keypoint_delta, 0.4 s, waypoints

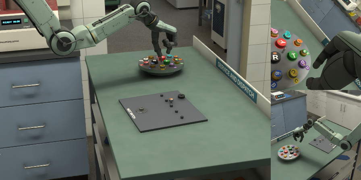R 107 627 1876, 5 100 4, 82 -6 57, 13, tips 20 34 148, 20 79 150, 8 53 89, -13 48 80. Base. Camera 1640, -1 39 92, 100 3 0

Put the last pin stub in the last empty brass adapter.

R507505355498500499501500496t500500500i500500500m500500500r500500500 B500500500
